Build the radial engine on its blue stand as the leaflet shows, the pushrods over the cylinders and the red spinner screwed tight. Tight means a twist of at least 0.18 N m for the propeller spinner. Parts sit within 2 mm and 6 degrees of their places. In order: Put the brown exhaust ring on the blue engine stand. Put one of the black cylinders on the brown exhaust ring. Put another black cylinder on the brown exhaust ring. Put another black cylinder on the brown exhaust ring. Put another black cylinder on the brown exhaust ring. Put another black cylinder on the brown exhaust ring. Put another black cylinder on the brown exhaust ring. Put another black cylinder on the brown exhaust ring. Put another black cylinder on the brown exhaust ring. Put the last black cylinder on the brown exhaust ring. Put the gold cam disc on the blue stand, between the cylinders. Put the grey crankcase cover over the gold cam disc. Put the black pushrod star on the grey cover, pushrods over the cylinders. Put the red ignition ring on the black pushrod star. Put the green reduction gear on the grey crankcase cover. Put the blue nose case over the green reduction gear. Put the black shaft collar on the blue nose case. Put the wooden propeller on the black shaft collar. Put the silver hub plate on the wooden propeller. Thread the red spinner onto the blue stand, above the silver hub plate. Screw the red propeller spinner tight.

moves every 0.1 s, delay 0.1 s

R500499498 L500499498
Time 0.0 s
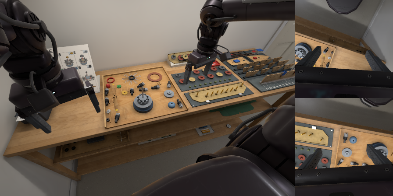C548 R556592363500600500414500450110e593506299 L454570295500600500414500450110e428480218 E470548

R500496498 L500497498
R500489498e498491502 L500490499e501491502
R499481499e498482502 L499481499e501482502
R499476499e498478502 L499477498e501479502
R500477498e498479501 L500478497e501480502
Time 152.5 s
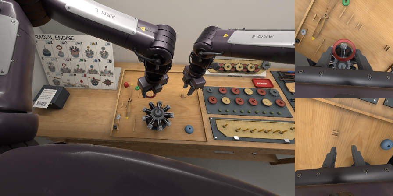C558 R553633344500600500529500404036e590530288 L506620330493599515589500545056e444519318 E513558

L518499467e521496498
L512508476e518504501
L507514485
L503517493
L500519498
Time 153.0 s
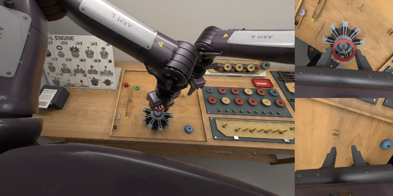C558 R553634344500600500529500404036e589530288 L514622315493599514589500545056e456518317 E513558

L499520500
L499519499
L499515499
L499512499
L500506499
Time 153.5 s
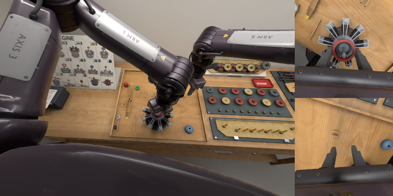C558 R553634344500600500529500404036e589530288 L514632315493599514589500545056e459524319 E513558

hold
L499499499
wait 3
L499500499
L499501499
L499503499
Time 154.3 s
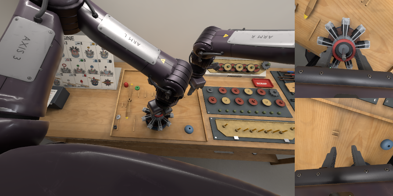C558 R553634344500600500529500404036e589530288 L514634314493599514589500545056e459525319 E513558

L499504499
L499504499
hold
hold
hold
L500501499
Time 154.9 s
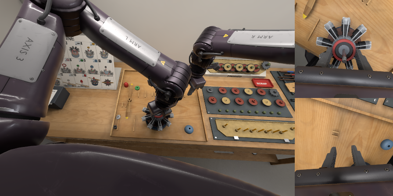C558 R553634344500600500529500404036e589530288 L514635314493599514589500545056e459526319 E513558

L500503499
L499503499
L499503499
hold
hold
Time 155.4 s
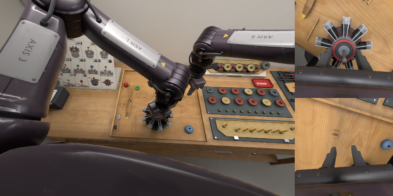C558 R553634344500600500529500404036e589530288 L514637314493599514589500545056e460527319 E513558

hold
L500499499500501500511
hold
hold
hold
hold
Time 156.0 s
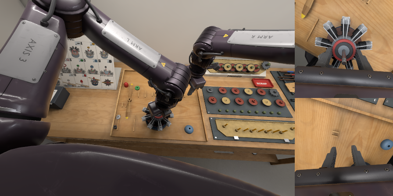C558 R553634344500600500529500404036e589530288 L514637314493599514590500544067e460527319 E513558

hold
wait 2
L499488499
L499476499e493484496
L499467499e491479494
L499463498e488479494
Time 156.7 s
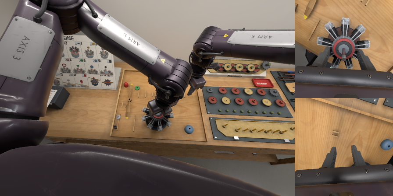C558 R553633344500600500529500404036e589530287 L514630314493599514590500544067e457521318 E513558

L499466499e490482494
L499473499e493486494
L500484499
L500495499
hold
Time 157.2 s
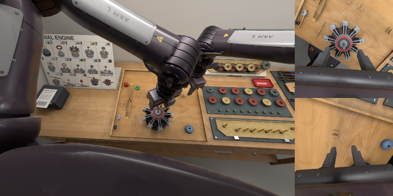C558 R553633344500600500529500404036e590530288 L514616314493599514590500544067e454514315 E513558

hold
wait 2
B500500505
B500500519
B500500537
B500500548
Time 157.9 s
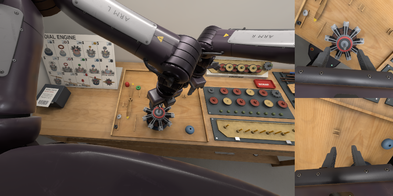C558 R553633344499600500528500404036e588530290 L514616314493599514590500544067e451514315 E513558

B500500548
B500501538
B500501520
hold
hold
